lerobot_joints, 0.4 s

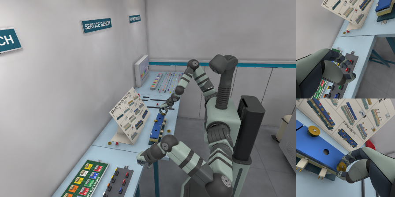R joints 149 25 36 135 53 11 20, 440 -199 84, -1 0 -100, 96 -29 -1, 16, tips 11 23 104, 21 53 105, 5 52 105, -9 36 47. L joints 146 84 63 112 78 -14 -83, 428 373 152, 0 0 -100, -90 43 0, 24, tips 13 -21 104, 19 -57 105, 5 -57 105, -8 -34 55. Torso joints 671. Base. Camera 233 893 842, 26 -84 -48, -96 -26 -6
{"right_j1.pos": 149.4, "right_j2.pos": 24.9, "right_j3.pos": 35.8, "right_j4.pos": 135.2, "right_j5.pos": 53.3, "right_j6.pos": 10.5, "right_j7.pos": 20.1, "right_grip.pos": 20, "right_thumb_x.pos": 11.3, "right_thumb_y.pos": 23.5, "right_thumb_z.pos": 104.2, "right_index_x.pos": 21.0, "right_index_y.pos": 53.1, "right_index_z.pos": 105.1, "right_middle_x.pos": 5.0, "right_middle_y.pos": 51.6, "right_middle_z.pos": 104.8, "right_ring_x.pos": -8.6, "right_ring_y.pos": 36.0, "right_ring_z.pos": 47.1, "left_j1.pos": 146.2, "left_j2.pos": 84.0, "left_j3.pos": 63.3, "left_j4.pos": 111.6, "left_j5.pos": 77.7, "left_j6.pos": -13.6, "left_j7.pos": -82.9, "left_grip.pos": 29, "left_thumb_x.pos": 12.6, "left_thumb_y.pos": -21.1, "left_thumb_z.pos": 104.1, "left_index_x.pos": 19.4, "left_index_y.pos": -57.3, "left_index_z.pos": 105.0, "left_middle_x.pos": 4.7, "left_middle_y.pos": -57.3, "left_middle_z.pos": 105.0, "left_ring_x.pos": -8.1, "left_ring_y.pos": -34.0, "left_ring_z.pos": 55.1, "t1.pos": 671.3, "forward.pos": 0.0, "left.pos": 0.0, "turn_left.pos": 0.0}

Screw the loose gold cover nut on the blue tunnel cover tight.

{"right_j1.pos": 142.5, "right_j2.pos": 3.4, "right_j3.pos": 39.0, "right_j4.pos": 118.3, "right_j5.pos": 68.2, "right_j6.pos": -19.6, "right_j7.pos": 66.8, "right_grip.pos": 2, "right_thumb_x.pos": 17.1, "right_thumb_y.pos": 44.4, "right_thumb_z.pos": 97.2, "right_index_x.pos": 18.8, "right_index_y.pos": 42.4, "right_index_z.pos": 101.5, "right_middle_x.pos": 4.5, "right_middle_y.pos": 42.0, "right_middle_z.pos": 101.1, "right_ring_x.pos": -8.6, "right_ring_y.pos": 36.0, "right_ring_z.pos": 47.0, "left_j1.pos": 146.1, "left_j2.pos": 83.9, "left_j3.pos": 63.2, "left_j4.pos": 111.4, "left_j5.pos": 77.6, "left_j6.pos": -13.6, "left_j7.pos": -83.0, "left_grip.pos": 30, "left_thumb_x.pos": 12.5, "left_thumb_y.pos": -21.1, "left_thumb_z.pos": 104.1, "left_index_x.pos": 19.4, "left_index_y.pos": -57.3, "left_index_z.pos": 105.0, "left_middle_x.pos": 4.7, "left_middle_y.pos": -57.3, "left_middle_z.pos": 104.4, "left_ring_x.pos": -8.1, "left_ring_y.pos": -33.9, "left_ring_z.pos": 54.6, "t1.pos": 671.3, "forward.pos": 0.0, "left.pos": 0.1, "turn_left.pos": 0.0}
